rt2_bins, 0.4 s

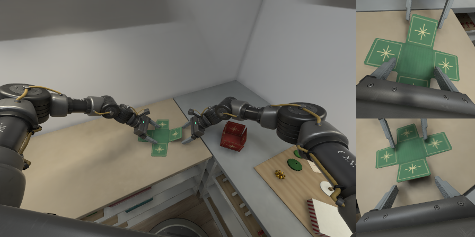R 579 43 819, -9 66 -74, 99 13 -1, 96. L 562 199 817, 8 -67 -74, -99 -12 0, 99. Base. Camera 129 11 1422, 68 10 -73, 14 -99 0

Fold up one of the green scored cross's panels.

0 129 128 128 128 128 128 121 128 128 128 128 128 128 25 128 128 128
